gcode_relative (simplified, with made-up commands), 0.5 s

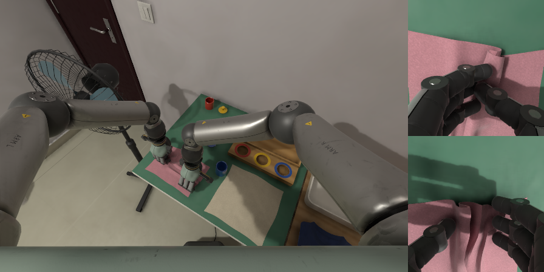R 437 52 20, -7 5 -100, -85 53 8, 40, tips 0 -32 145, 23 26 146, 0 26 146, -23 25 147. L 551 183 24, 1 1 -100, 86 -51 1, 0, tips 0 7 141, 23 7 143, 0 -4 148, -23 0 143. Base. Camera 129 1 800, 58 0 -82, 0 -100 0

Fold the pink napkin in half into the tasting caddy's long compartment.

T1 G91 G1 X1.4 Y-1.0 Z0.5 A-0.1 B-0.1 C0.0 S25.0
T1 M100 (thumb) 0.0 3.5 0.0
T1 M100 (index) 0.0 -3.7 0.1
T1 M100 (middle) 0.0 -3.5 0.1
T1 M100 (ring) 0.0 -3.8 0.0
